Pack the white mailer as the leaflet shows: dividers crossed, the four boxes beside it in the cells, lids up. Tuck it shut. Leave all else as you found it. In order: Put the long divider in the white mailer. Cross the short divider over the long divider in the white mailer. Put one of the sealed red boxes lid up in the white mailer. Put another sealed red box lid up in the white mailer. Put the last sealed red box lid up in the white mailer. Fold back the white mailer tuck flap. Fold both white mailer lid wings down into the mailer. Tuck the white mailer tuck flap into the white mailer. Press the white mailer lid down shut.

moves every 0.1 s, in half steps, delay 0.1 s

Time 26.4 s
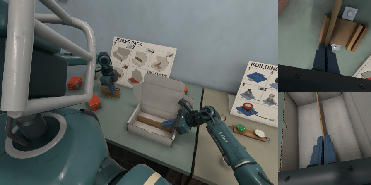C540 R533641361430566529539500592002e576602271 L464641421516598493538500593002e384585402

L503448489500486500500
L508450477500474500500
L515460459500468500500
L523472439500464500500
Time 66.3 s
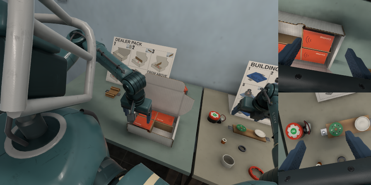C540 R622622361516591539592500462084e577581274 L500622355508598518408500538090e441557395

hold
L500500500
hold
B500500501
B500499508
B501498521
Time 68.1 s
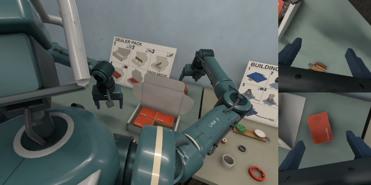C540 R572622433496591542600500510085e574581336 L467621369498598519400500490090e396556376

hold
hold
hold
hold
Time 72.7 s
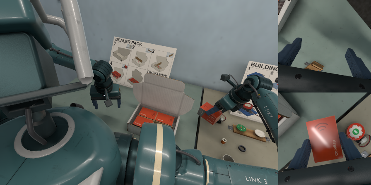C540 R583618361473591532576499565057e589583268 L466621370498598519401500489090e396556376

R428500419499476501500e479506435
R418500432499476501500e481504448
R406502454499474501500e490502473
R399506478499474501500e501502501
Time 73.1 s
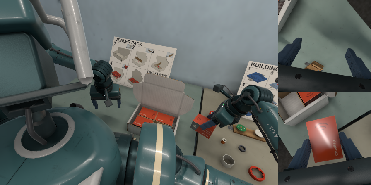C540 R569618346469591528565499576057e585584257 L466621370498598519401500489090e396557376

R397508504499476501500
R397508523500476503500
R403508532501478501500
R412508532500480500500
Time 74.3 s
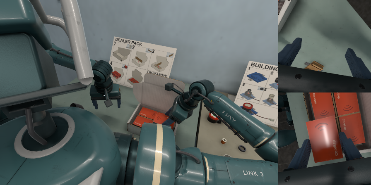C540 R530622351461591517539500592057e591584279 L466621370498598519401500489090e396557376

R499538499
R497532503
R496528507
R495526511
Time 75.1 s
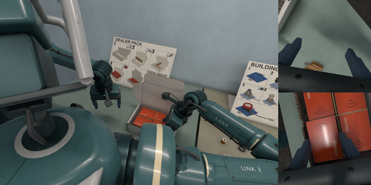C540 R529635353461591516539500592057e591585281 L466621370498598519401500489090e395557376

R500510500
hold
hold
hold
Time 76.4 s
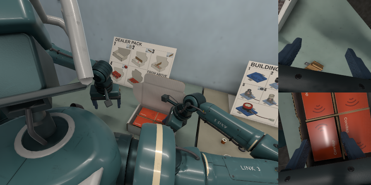C540 R529637353461591516538500592064e591585281 L466621370498598519401500489090e396557376

R499460501500500503500 L480490536503524500460
R490442504502496507500 L474488544503530500460
R480432512505492513500 L471486547503532500460
R462422522505490518500 L469486550503534497460
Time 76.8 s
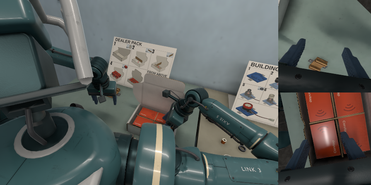C540 R528629354459590516537500593064e591584282 L463620376501598521400500504071e389558376

R447416529505488521500 L470486552503534497468
R441416532506488523500 L471486550503534500500
R441416532506488523500e497482561 L471486550504534501500e479508493
R440414534506488523500e493478562 L469486550504534498500e457508487
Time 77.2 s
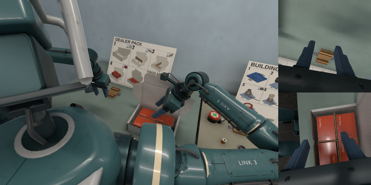C540 R517609360443580516528501596064e591582295 L455616388509597522406501533031e375562374

R441418535506488523500 L469486550503534497500
R443420534505488521500 L469486550504534498500
R447424529506490520500 L471486547504534498500
R457438522505492515500 L471486547504534498500
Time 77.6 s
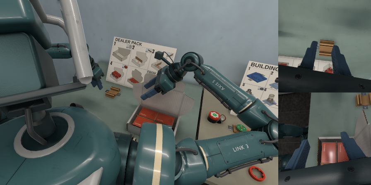C540 R505593367431571513520501598064e589579306 L450613398515596521415501553030e368564371

R472458515503494511500 L471486547503532500500
R486478509 L475488543503530500500
L479490533503524500500
L488496519503514500500
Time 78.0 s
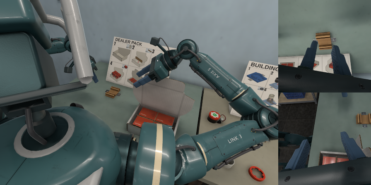C540 R499583370425565511515500599064e586578314 L443610408521596519431501572030e363567370

hold
hold
hold
hold
B499500499
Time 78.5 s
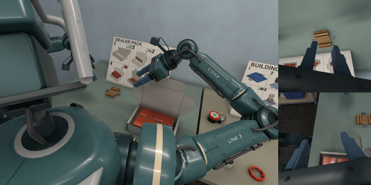C540 R499583370425565512515500599064e586578314 L442610410522596519436500577030e362568369

B493496494
B482489484
B470481473
B460475464
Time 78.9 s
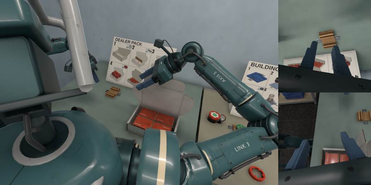C540 R503583364425565514518500598064e588578307 L448610406523596518438500579030e365568368

B453472459
B450471457
B451472457
B457475461
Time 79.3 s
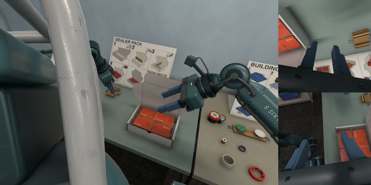C540 R522583334427565523531500595064e599578270 L472610383525596515449500586030e385567356

B466480469
B476485478
L499500501 B489493490
hold
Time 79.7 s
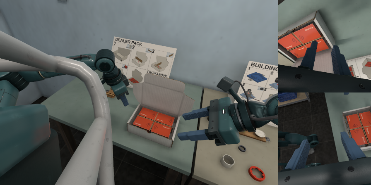C540 R533583313430564530539500592064e604578237 L487609365526596513456499590030e400567345

hold
hold
hold
hold
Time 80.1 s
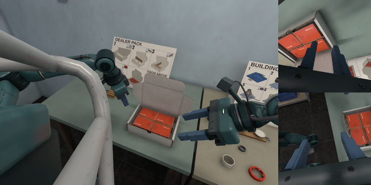C540 R532583314430565530539500592064e604578238 L487609366526596513456500590030e399567346

hold
R509500522500500500466 L496496518501514499500
R521500548 L495490537500528497500
R531502574 L494490547498534496500
R539502593 L493490548500538497500
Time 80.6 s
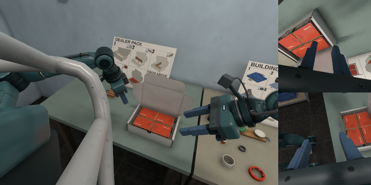C540 R535583321430565529538500592049e603578245 L486608371530595509469500595030e399569346

R542500598 L493490548500538497500
R543500602e475490576 L493488548500538497500
R543502602 L493488548500536497500
R543500602 L493488548501536496500
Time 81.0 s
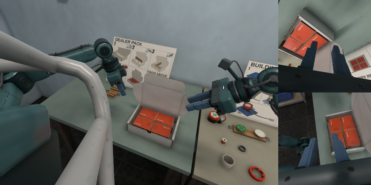C540 R543583340429565529538501592030e599577257 L484606381533594501494501600030e401571347

R545500601 L493490548501538496500
R540500594 L491490547500538497500
R531500577 L491488544500534497500
R521500553 L492490537500528497500
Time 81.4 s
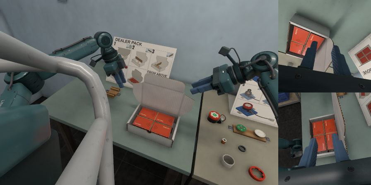C540 R553583361429564529538501592030e589575275 L483603391535593491522501598030e409572349

R512498528 L496494521501518499500
hold
hold
R500500500501502501500 L499500501
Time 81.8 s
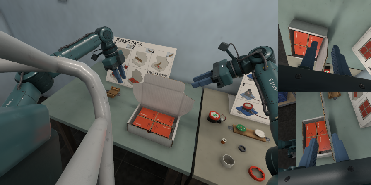C540 R556583368429565529538500592030e582573283 L482602396535593486536500593030e415571349

R500500500
hold
hold
hold
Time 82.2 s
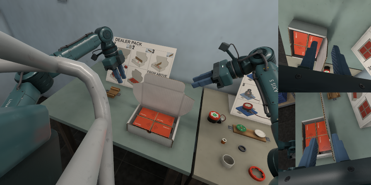C540 R556583368429564530539500592030e583573282 L482602396535593487535500594030e415571349

R487514510
R472528520
R464534523
R464534521499502499500
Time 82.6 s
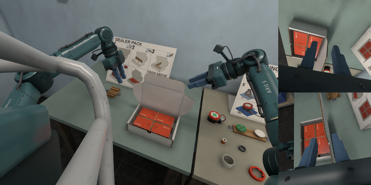C540 R552587371429564530539500592030e582574283 L482602396535593487535500594030e415571349

R469530515
R475524512
R485514507
hold
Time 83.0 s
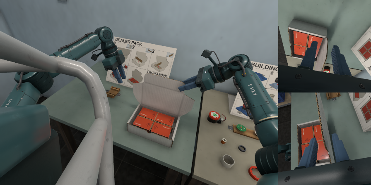C540 R545593374430565530540500592030e580577285 L482602396535593487535500594030e415571349

hold
hold
R500500500501500501470
hold
R500500500500500500500
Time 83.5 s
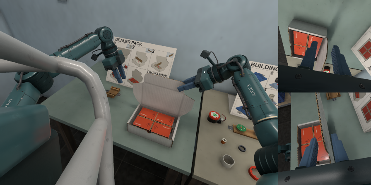C540 R545593374430564531540500592019e580578285 L482602396535593487535500594030e415571349

hold
hold
hold
hold
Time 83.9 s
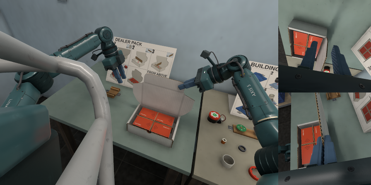C540 R545593374430564531540500592002e580578285 L482602396535593487535500594030e415571349

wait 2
R498498493507500496500
R495498487515500493500
R494500480527500490500
R490500476532500487500e547508442
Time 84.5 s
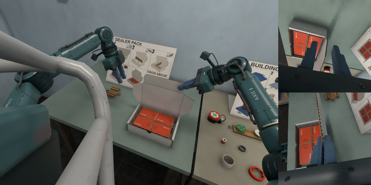C540 R544593373432564536540491591002e583579282 L482602396535593487535500594030e415571349

R488500475534500485500 Le499494499
R490500476534498485500
R492502479535500484500
R495504485536500485500
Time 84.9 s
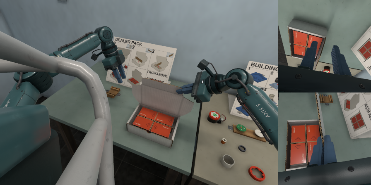C540 R542594367440559554537461584002e594581268 L482602396535593487535500594030e415571349

R496506490536500485500
R496504493536498485500
R498504493536500485500
R500502494536500485500
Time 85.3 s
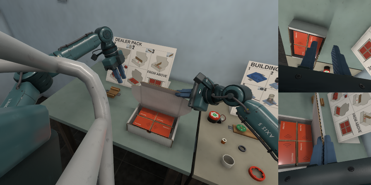C540 R541595365445551566531439573002e597584262 L482602396535593487535500594030e415571349

R498504496535500487500
R498506496535500487500
R497506494536500485500
R498506496536500485500
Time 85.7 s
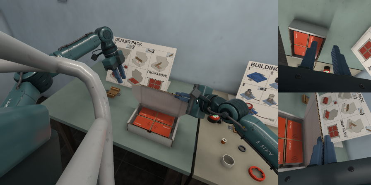C540 R541596364451536579522417551002e600588254 L482602396535593487535500594030e415571349

R500508497535500484500
R500508497534500485500
R498508496536500485500
R497506497536500485500
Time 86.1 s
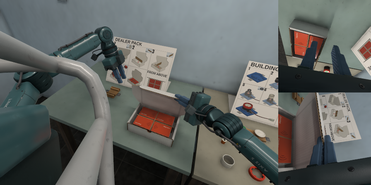C540 R540598363455520587512405528002e601594250 L482602396535593487535500594030e415571349

R499506499535500487500
R500506500536500485500
R500508500536500485500
R501508501535500487500
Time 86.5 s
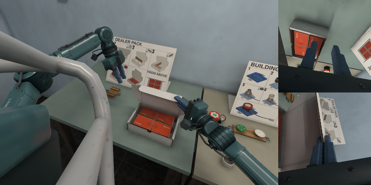C540 R540599363455504589502400505002e600603248 L482602396535593487535500594030e415571349

R501506501529500489500
R503504500522500491500
R503502500513500495500
R500500500
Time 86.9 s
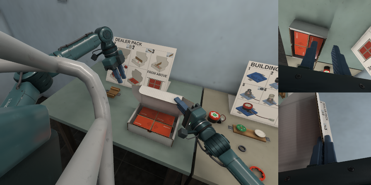C540 R540601363455491589494401487002e597614247 L482602396535593487535500594030e415571349

hold
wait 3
R499498501
hold
hold
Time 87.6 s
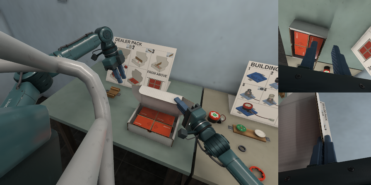C540 R540601363455491589494401487002e596614247 L482602396535593487535500594030e415571349

hold
R500500500503500500526
R500502500500500500500
R501502501492502503500
R502500504485502507500
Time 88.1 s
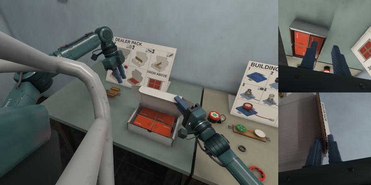C540 R540601363455491589494401487022e597614247 L482602396535593487535500594030e415571349

R502496504476500510500e511464508
R500494506469500512500
R502492507466500515500
R504492507466500515500
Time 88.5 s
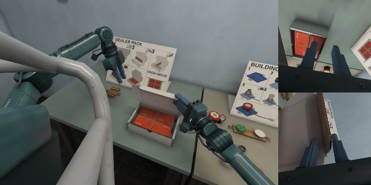C540 R540600364456502590501400503028e598607248 L482602396535593487535500594030e415571349

R506492508465500513500
R507492507465500513500
R509490503468500513500
R511488500468500513500
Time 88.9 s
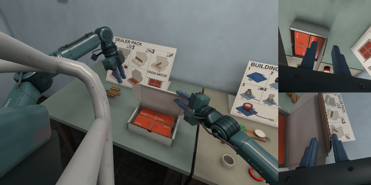C540 R542598366455520587513405529028e601594252 L482602396535593487535500594030e415571349

R510486498468500513500
R511484497468500513500
R514484494468500513500
R518482493469500515500
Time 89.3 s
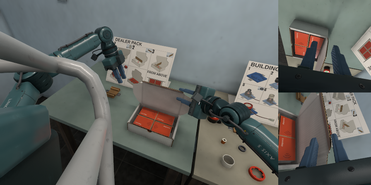C540 R544595365452536580522417551028e600588254 L482602396535593487535500594030e415571349

R525478485469502512500
R531478480469502509500
R532490487469504506500
R531504499468504502500
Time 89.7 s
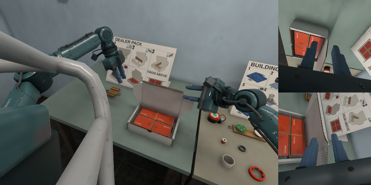C540 R549590362448549570530434569028e600584255 L482602396535593487535500594030e415571349

R530512509465506499500
R531516511465506499500
R531518511466506498500e481470537
R531518511465506497500e477470539 L503502500500500497500
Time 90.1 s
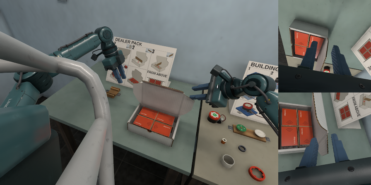C540 R557593363450567555534456583028e596578263 L482602396535593487535500594030e415571349

R529518511465506497500 L516508498497502489500
R524522509466508495500 L528514499494504477500
R520532505466508492500 L537518499494506472500
R514538503469506489500 L535520498492506470500
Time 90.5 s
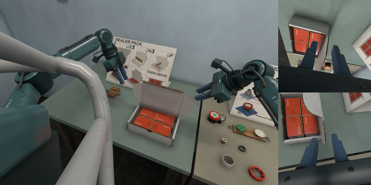C540 R563597365455581538537478590028e590573273 L486604396545588484537499593030e414575350

R506550503473506488500 L537522496495506473500
R497556503476506488500 L535526495495504479500
R492554503484504490500 L534528491497502486500
R487548507491502495500 L528528491
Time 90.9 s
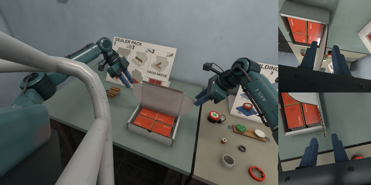C540 R563608365463590522540494591028e585574280 L494609395559578478540495592030e415582350

R487540507 L522524491500500497500
R487532507 L518524493
R492518503 L511514497
hold
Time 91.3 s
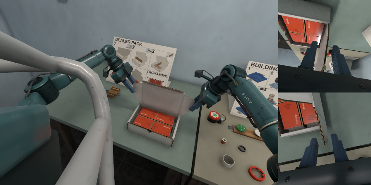C540 R561616367465591520541495591028e584576282 L498614394561576478540495592030e416585350

hold
hold
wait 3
L499500501
hold
